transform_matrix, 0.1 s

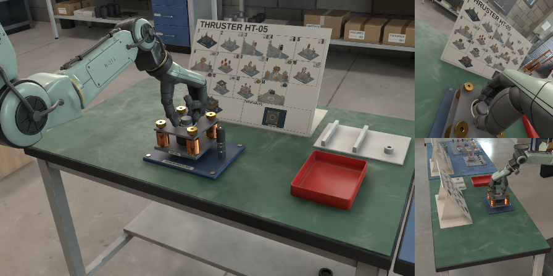R 603 154 110, -1 -1 -100, 99 -10 -1, 34, tips 20 30 149, 31 83 150, 8 82 150, -13 48 80. Base. Camera -22 -589 565, 60 64 -47, 71 -71 -5
matrix: 0.105 0.994 -0.010 0.603 0.994 -0.105 -0.006 0.154 -0.007 -0.009 -1.000 0.110; gripper: 0.034; thumb: 0.020 0.030 0.149; index: 0.031 0.083 0.150; middle: 0.008 0.082 0.150; ring: -0.013 0.048 0.080
base: 0.000 0.000 0.000

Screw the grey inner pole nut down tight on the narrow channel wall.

matrix: -0.134 0.991 0.001 0.604 0.991 0.134 -0.001 0.153 -0.001 0.001 -1.000 0.110; index: 0.030 0.083 0.150; middle: 0.008 0.083 0.150; ring: -0.013 0.048 0.079
